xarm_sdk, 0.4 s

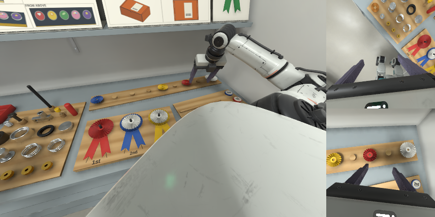R 300 -630 77, 26 -30 -92, -77 -64 -1, 91. L 382 198 247, 0 0 -100, 30 -95 0, 128. Base. Head -52 46. Camera 120 -63 414, 43 -55 -72, -78 -62 0
right.set_servo_cartesian([299.6, -630.3, 76.5, -179.6, -23.7, -50.2])
right.set_gripper_position(603)
left.set_servo_cartesian([381.5, 198.2, 247.0, 179.8, 0.2, 17.7])
left.set_gripper_position(850)
base.move(0.0, 0.0, 0.0)
head.move(-51.7, 45.9)

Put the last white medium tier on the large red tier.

right.set_servo_cartesian([289.4, -729.8, 76.7, -180.0, -24.1, -42.8])
left.set_servo_cartesian([381.8, 198.1, 247.3, 179.8, 0.2, 17.6])
base.move(-0.1, 0.0, 0.0)
head.move(-51.6, 45.8)
